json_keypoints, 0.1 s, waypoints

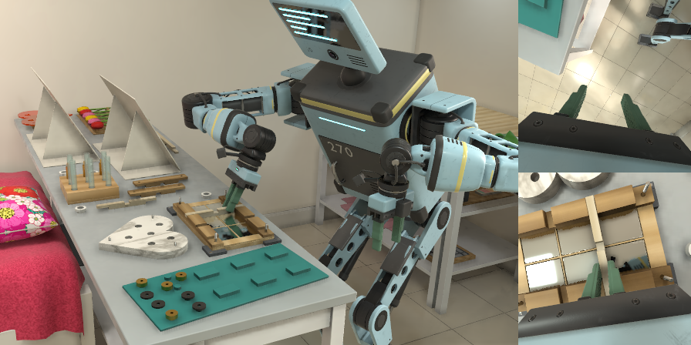R 468 -144 36, 41 -12 -90, -26 -97 1, 13. L 385 335 87, 0 0 -100, -100 1 0, 62. Base. Camera 1507 1114 727, -63 -69 -34, -75 67 3
{"right": {"points": [418.6, -129.9, 144.2, 472.3, -128.0, 35.7, 463.8, -159.7, 35.8]}, "left": {"points": [385.4, 335.2, 207.0, 344.4, 335.1, 87.0, 426.2, 334.6, 87.0]}, "base": [0.0, 0.0, 0.000]}

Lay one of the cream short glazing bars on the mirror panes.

{"right": {"points": [418.5, -129.9, 144.1, 474.1, -121.3, 35.6, 461.9, -166.5, 35.8]}, "left": {"points": [384.5, 333.7, 207.0, 344.7, 335.0, 86.7, 426.0, 334.6, 87.3]}, "base": [-0.2, 0.4, 0.000]}
